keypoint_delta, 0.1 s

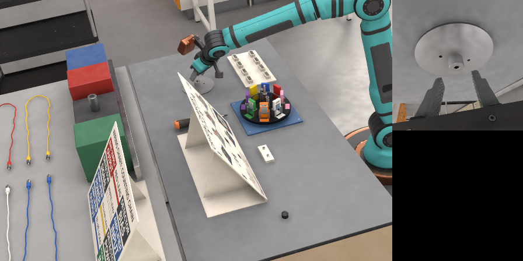R -130 1127 1776, -42 82 40, -69 0 -73, 46. Camera 2041, -7 62 78, 99 12 0

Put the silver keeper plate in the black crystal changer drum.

R500503500
